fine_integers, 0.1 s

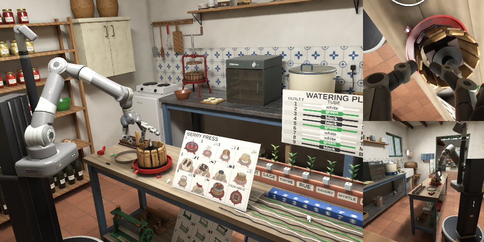R 479 250 186, 11 9 -99, 83 54 14, 22, tips 0 -24 176, 30 125 157, 0 21 178, -30 124 158. Base. Camera 1148 -1281 799, -24 92 -30, 97 23 -8
47887,24961,18607,14750,27076,1957,2196,0,-2388,17562,3034,12477,15687,0,2138,17814,-3034,12414,15756,0,0,0

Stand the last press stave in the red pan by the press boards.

46798,27727,18693,14284,27835,2159,2146,0,-2329,17532,3034,12446,15710,0,2126,17819,-3034,12365,15814,0,2,-2
